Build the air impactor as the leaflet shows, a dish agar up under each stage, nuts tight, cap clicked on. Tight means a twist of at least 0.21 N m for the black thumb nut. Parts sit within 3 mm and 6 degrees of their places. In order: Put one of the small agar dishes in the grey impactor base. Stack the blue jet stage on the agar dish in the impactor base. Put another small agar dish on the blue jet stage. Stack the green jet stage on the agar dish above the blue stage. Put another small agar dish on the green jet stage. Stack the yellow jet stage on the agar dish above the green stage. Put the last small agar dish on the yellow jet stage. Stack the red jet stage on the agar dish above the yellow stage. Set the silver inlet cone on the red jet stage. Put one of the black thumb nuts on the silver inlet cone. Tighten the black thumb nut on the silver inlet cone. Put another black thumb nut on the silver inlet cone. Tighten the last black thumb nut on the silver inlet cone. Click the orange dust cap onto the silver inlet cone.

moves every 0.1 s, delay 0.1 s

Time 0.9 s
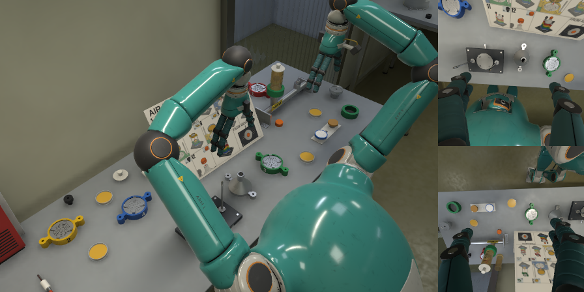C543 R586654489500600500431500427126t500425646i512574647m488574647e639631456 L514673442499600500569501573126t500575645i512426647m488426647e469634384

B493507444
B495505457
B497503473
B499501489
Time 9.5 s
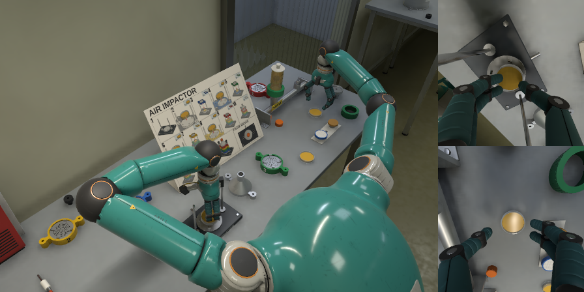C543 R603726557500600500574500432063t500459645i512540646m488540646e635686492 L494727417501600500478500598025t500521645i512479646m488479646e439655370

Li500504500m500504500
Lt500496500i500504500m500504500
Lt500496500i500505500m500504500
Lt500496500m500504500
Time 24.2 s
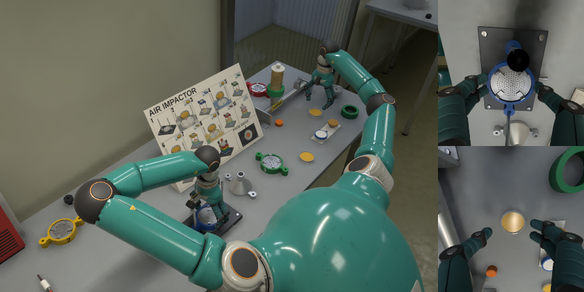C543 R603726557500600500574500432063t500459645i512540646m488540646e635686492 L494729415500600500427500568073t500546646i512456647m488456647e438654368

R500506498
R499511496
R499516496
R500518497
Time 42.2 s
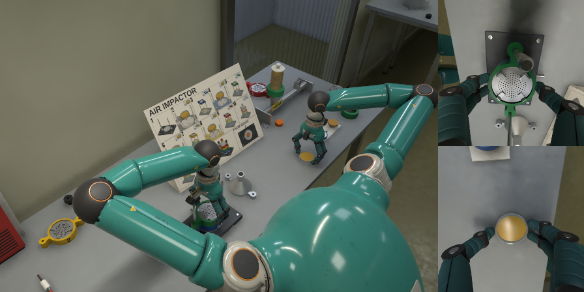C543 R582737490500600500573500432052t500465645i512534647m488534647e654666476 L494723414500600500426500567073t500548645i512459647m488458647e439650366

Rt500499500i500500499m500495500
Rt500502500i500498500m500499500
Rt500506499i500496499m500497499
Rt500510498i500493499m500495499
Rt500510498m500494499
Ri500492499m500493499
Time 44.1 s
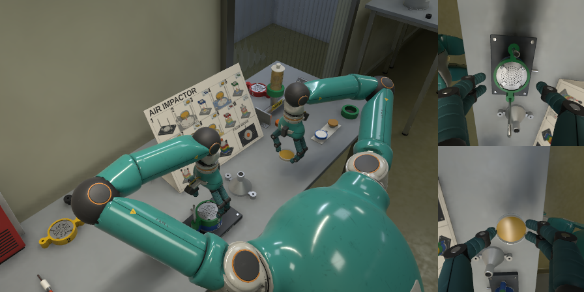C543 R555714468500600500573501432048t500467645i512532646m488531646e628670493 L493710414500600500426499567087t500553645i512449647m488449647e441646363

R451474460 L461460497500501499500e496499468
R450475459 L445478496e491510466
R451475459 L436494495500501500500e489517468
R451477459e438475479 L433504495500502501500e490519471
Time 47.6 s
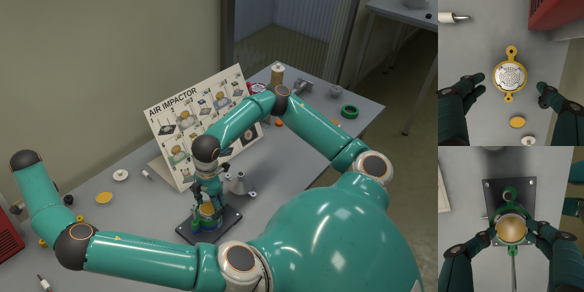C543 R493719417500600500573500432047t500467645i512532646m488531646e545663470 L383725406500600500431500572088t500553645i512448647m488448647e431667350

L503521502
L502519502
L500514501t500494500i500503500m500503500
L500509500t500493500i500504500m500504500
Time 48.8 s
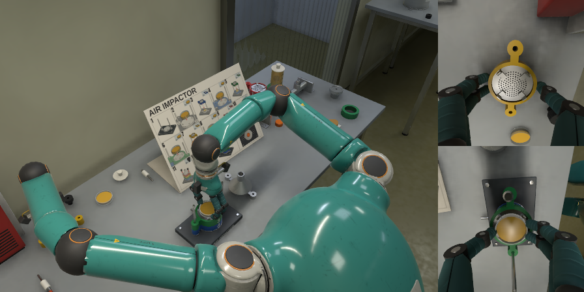C543 R493719417500600500573500432047t500467645i512532646m488531646e545663470 L384735407501600500432500573077t500551645i512458647m488458647e430671349

Lt500495500i500501500m500501500
Lt500489500i500504499m500504499
Lt500483500i500507499m500507499
Rt500507499i500495499m500495499 Lt500484500i500510499m500510499
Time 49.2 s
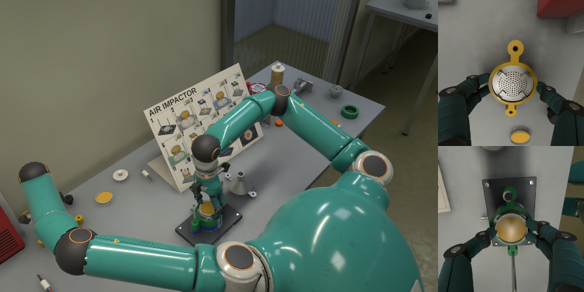C543 R493719417500600500573500432047t500467645i512532646m488531646e545663470 L384735407501600500432500573074t500549645i512458647m488459647e430671349

Rt500502500i500498500m500498500 L500498500t500484499i500513499m500512499
R500500500t500499500i500501500m500501500 L500496500t500485499m500513499
Rt500498500i500502500m500502500 L500487500
Rt500497500i500503500m500503500 L503477500
R500499500t500497500i500503500m500503500 L520470501
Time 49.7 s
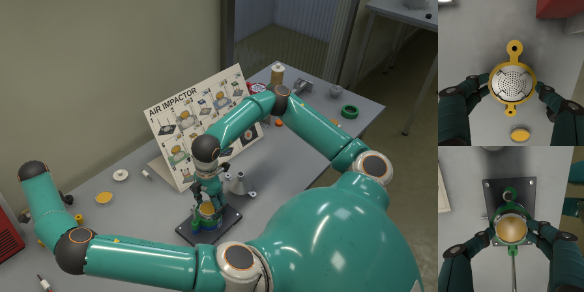C543 R493719417500600500573500432051t500465645i512533647m488533647e545663470 L384733407501600500432500573073t500548646i512458647m488459647e430670349

R500497500m500503500 L539470502500499500500
R500489499i500502500m500503500 L552471503
R500478500 L559472504500499500500
R501462502 L561472505500499499500e506485486
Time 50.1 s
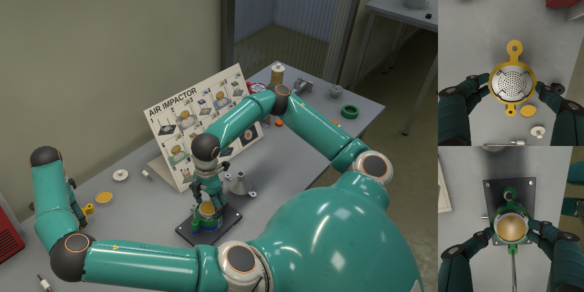C543 R493717417500600500573500432056t500463645i512536647m488536647e545662470 L398720408500600501431499572073t500548646i512458647m488459647e432664341

R504451507 L562472505
R513456522 L562472505499499499500
R523469539 L562473505499498499500
R530484551 L562473506
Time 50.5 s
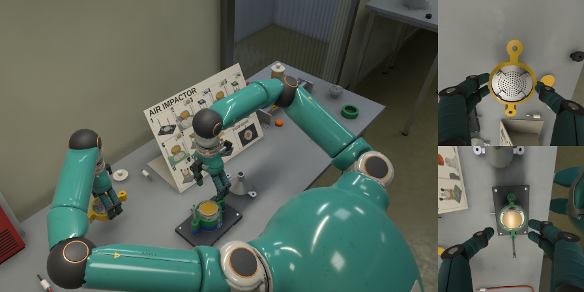C543 R495699421500600500573500432057t500462645i512537647m488537647e550654471 L425708410499600501430499571073t500548646i512458647m488459647e434659337

R532494555500500500500 L562473505500499499500
R532498555 L563475505500499499500e506483514
R532498555e552497523 L564479505e507480519
R531498552e551495517 L566486506499499498500e508481524
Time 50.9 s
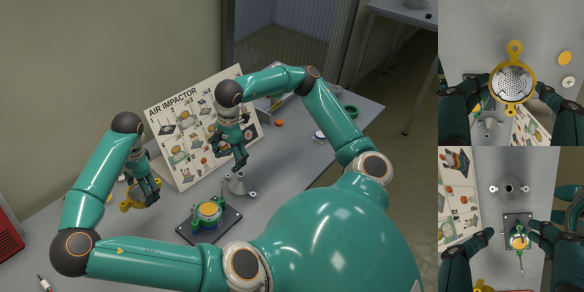C543 R509694444500600500573500432057t500462645i512537647m488537647e569655485 L451697412499600501429499570073t500548646i512458647m488459647e436653340

R528497547e543501514 L567493505e509482528
R521499536 L565497505500499499500e511482530
R513499524 L559499505500498499500e514481531
R506500512 L545500503
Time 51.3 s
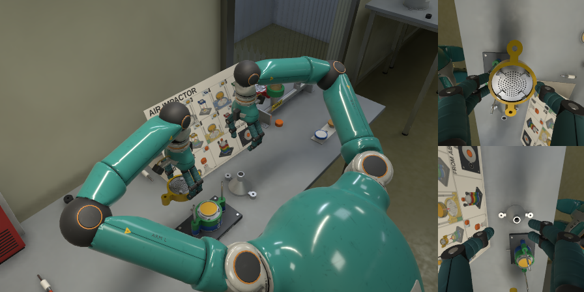C543 R522694465500600500573500432057t500462645i512537647m488537647e589656492 L482693414499600501427499569073t500548646i512458647m488459647e442643355

L530500502
L515500501
hold
hold
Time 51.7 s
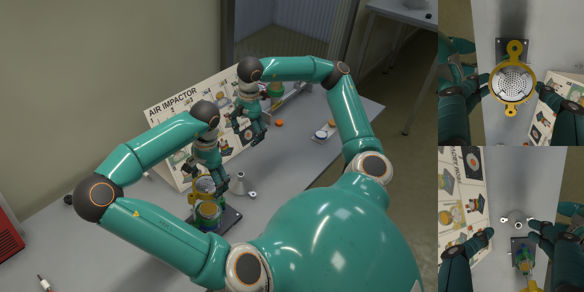C543 R523693467500600500573500432057t500462645i512537647m488537647e590656492 L493694415500600500427500568073t500548646i512458647m488459647e444640360

hold
hold
L502507501
L503514501
L502517500
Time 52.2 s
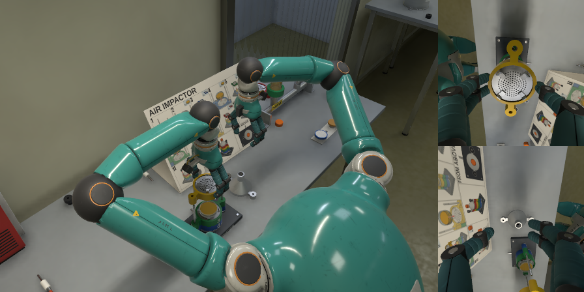C543 R523693467500600500573500432057t500462645i512537647m488537647e590656492 L494695415500600500427500568073t500548646i512458647m488459647e444640360

L501518500
L500527500
L500536500
L500534500e497509507
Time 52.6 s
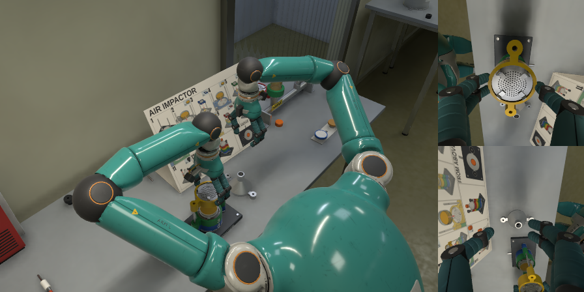C543 R523693467500600500573500432057t500462645i512537647m488537647e590656492 L494706415500600500427500568073t500548646i512458647m488459647e441645363

L500527500
L500518500
L500512500
L500506500
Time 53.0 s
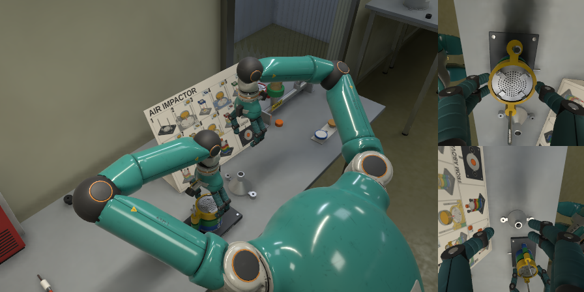C543 R523693467500600500573500432057t500462645i512537647m488537647e590655492 L494716415501600500427500568073t500548646i512458647m488459647e441647364

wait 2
Lt500492500i500506500m500506500
L499501500t500499500i500500501m500500501
Lt500501500i500499500m500499500
Lt500503500i500498500m500498500
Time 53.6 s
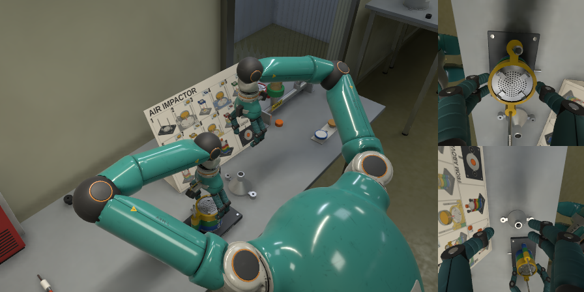C543 R523693467500600500573500432057t500462645i512537647m488537647e590656492 L494717415500600501427500568074t500549645i512457647m488458647e440648365

L500500500t500504500i500497499m500497499
L500497500t500504500i500496500m500496500
L500489500t500501500i500495500m500495500
L500478500t500492500i500505500m500504500
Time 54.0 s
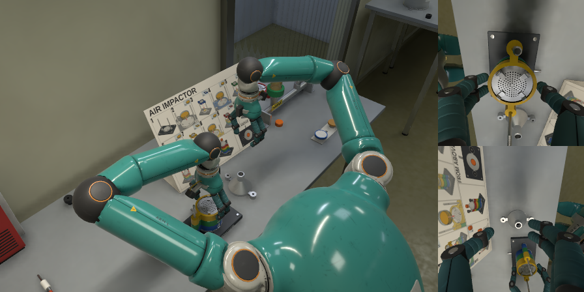C543 R523693467500600500573500432057t500462645i512537647m488537647e590655492 L494717415501600500427500568082t500553645i512454647m488455647e440648365

L498463501t500491500i500504500m500504500
L492454503500502500500i500504500m500504500
L474460507500506500500t500497500i500504500m500504500e501494486
L456474512500510500500t500498500e496503485
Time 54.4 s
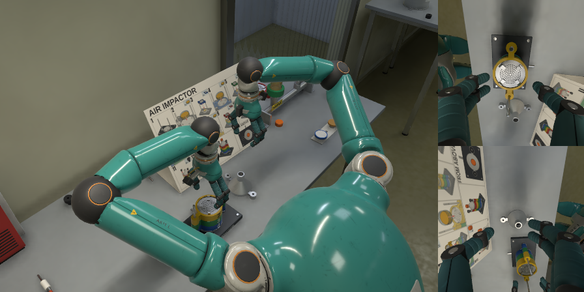C543 R523693467500600500573500432057t500462645i512537647m488537647e590655492 L493703415500600500427500569072t500545645i512457647m488457647e442644361

L445491516500513500500t500496500e492512489
L441504517500514501500t500496500i500502500m500503500e490517493
L441513517500513501500t500498500i500501500m500501500e491516495
L443520517500513501500
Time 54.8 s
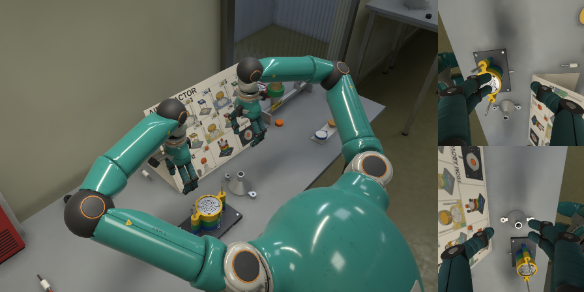C543 R522693467500600500573500432057t500462645i512537647m488537647e590656492 L471697422501600500441500581065t500542645i512460647m488460647e439648356

L444525516501513501500
L445527516501512501500
L445527516501512501500
L445527517501513501500
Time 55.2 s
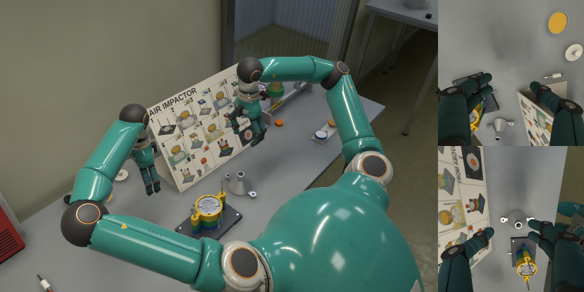C543 R522693467500600500573500432057t500462645i512537647m488537647e590656492 L443708430501600500459501591064t500541645i512460647m488461647e434658357

L446527517501513501500
L447527516500512502500e499514520
L449526515500512502500e501513522
L454523515501511501500
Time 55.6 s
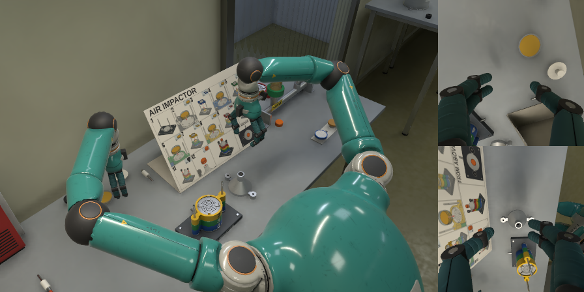C543 R523693467500600500573500432057t500462645i512537647m488537647e590655492 L423718435501600499474501597064t500541645i512460647m488461647e434663363

L465518512501508501500
L478511508501505501500
L490505504501503501500
L497501502
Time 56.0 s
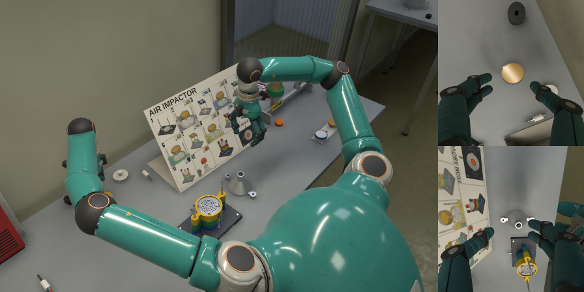C543 R522693467500600500573500432057t500462645i512537647m488537647e590656492 L407726440501600500486500599064t500541645i512460647m488461647e434668372

L500500501500500501500
hold
hold
L500500500
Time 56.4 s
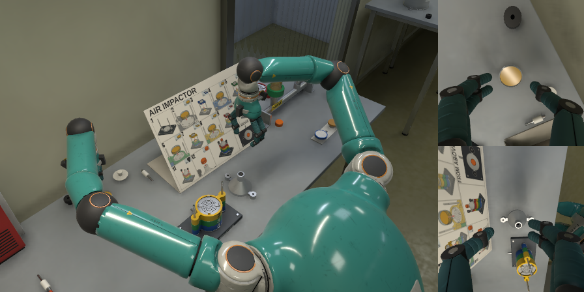C543 R523693467500600500573500432057t500462645i512537647m488537647e590656492 L406726440500600500487500599064t500541645i512460647m488461647e435669372

hold
hold
L501506501
L503513501
L503518501
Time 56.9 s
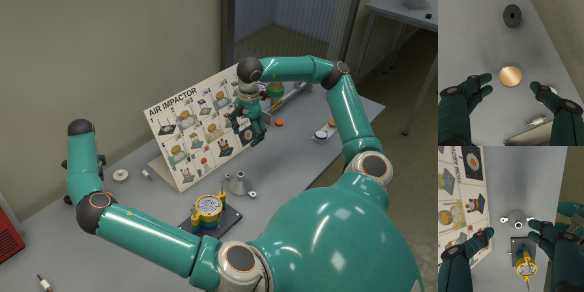C543 R523693467500600500573500432057t500462645i512537647m488537647e590656492 L406728441500600500487500599064t500541645i512460647m488461647e434669372

L502519500
L501517500
L500514500t500496500i500504500m500504500
L500508500t500495500i500505500m500505500
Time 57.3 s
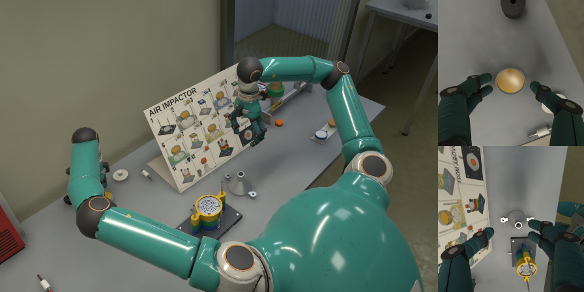C543 R523693467500600500573500432057t500462645i512537647m488537647e590656492 L407735441500600500487500599064t500541645i512460647m488461647e434672372

L500504500t500495500i500505500m500505500
L500501500t500495500i500505500m500505500
Lt500495500i500505500m500505500
Lt500495500i500505500m500506500
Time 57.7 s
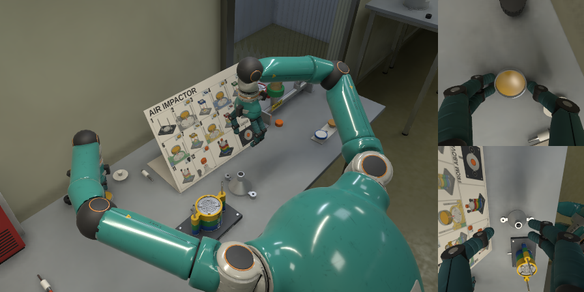C543 R523693467500600500573500432057t500462645i512537647m488537647e590656492 L407737441500600500487500599052t500535646i512466647m488466647e434673372

Lt500501500i500506500m500501500
Lt500497499i500502499m500502499
Lt500493499i500504499m500505499
Lt500489498i500505499m500507499
Li500506499
Lt500490498i500507499m500507499
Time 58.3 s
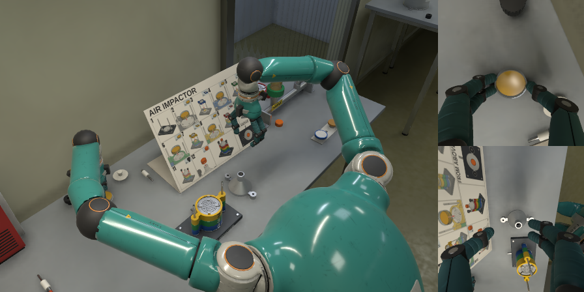C543 R523693467500600500573500432057t500462645i512537647m488537647e590656492 L407737441500600500487500599049t500534645i512468647m488468647e433673372

Lm500508498
hold
L500499500
L500496500
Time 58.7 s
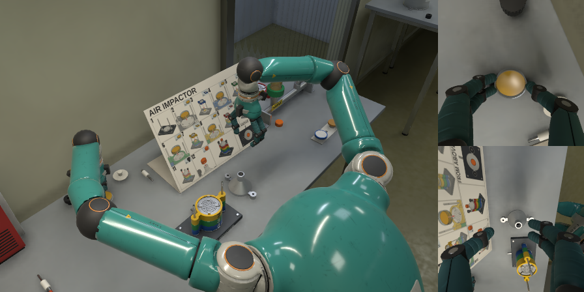C543 R523693467500600500573500432057t500462645i512537647m488537647e590656492 L407737441500600500487500599048t500533645i512468647m488468647e433673372

L500486500
L500477500
L500474500
L500476500
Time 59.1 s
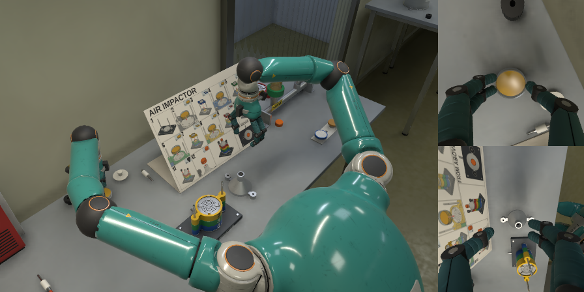C543 R523693467500600500573500432057t500462645i512537647m488537647e590656492 L407732441500600500487500599048t500533645i512468647m488468647e434671372

L500486500
L500495500
hold
hold
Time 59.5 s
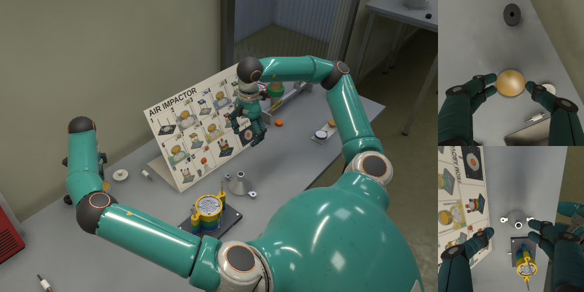C543 R523693467500600500573500432057t500462645i512537647m488537647e590656492 L407725441500600500487500599048t500533645i512468647m488468647e435669372

B500499501
B500496505
B499492510
B499488516
B499484521
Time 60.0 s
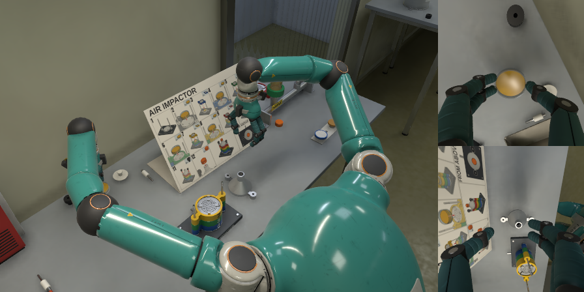C543 R522693467500600500574500433057t500462645i512537647m488537647e589656493 L407725439500600500486500599048t500533645i512468647m488468647e436669371

B499481525
B499477530
B499474534
B498471538
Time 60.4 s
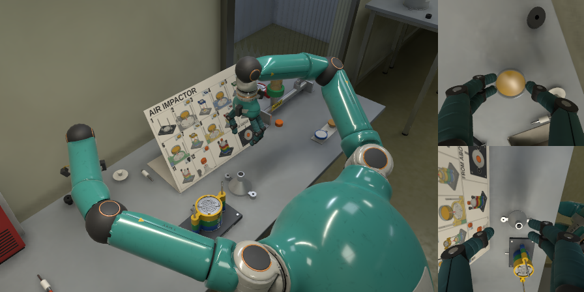C543 R521693468500600500579500439057t500462645i512537647m488537647e586656499 L409725432500600500478500598048t500533645i512468647m488468647e442669365

B498468541
B498466544
B499465547
B499464549
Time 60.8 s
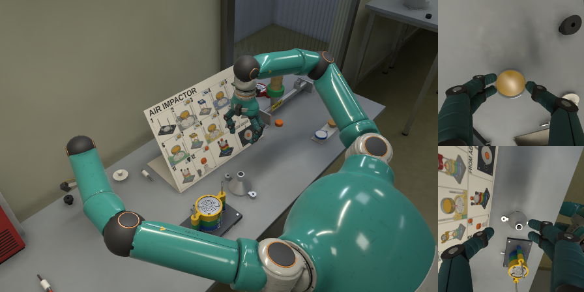C543 R520693469500600500586500449057t500462645i512537647m488537647e580656508 L413725419500600500466500594048t500533645i512468647m488468647e454669358

B499463549
B498462549
B498462550
B499462550
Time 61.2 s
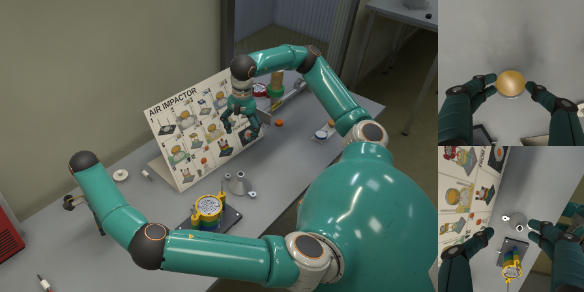C543 R518693471500600500593500462057t500462645i512537647m488537647e572656518 L419725405500600500453500588048t500533645i512468647m488468647e470669350

B499463548
B498465546
B498467544
B499469541
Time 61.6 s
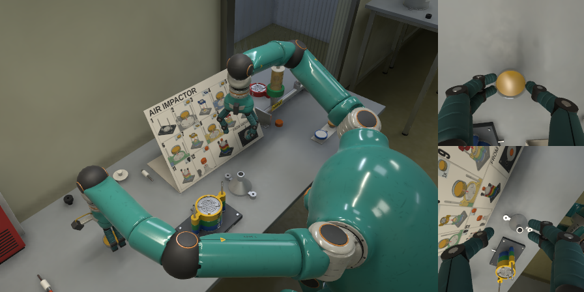C543 R515693472500600500598500478057t500462645i512537647m488537647e560656528 L429725391500600500439500579048t500533645i512468647m488468647e489669345

B499471538
B499474534
B499477530
B499481525
